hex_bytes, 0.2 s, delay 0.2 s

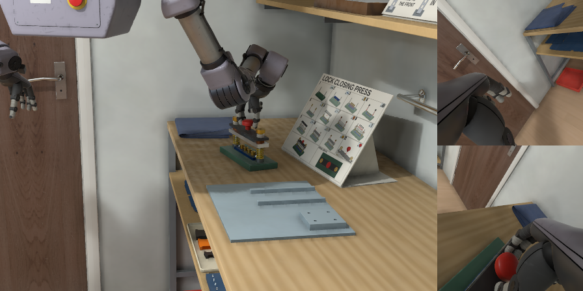R 104 462 1935, 2 100 -1, -59 2 81, 45, tips 15 17 124, 23 77 125, 5 77 126, -11 40 66, -27 38 59. L -606 415 1860, 0 100 0, -21 0 -98, 96, tips 15 12 123, 26 -105 124, 5 -106 125, -16 -106 122, -40 -102 103. Base. Camera 589, 0 27 96, 100 -1 0

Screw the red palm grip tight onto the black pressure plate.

7F88007FF8017F442D98E8008138008008288078007EB805800800800800800800800800800800800800000800800800800800800800800800800800800800800800800800800
